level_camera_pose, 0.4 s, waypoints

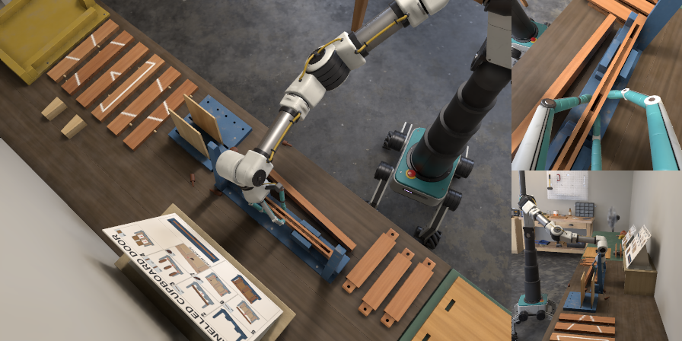R -31 1379 393, 40 89 -21, -64 11 -76, 36, tips 0 -17 202, 26 13 199, -24 14 198. Base. Camera 2255, -7 93 36, 100 8 0
R492845348540589479436511424036t500500500i500500500m500500500 B500500500

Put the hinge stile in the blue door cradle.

R492835348540589479436511424039t500498500i502501500m499501500
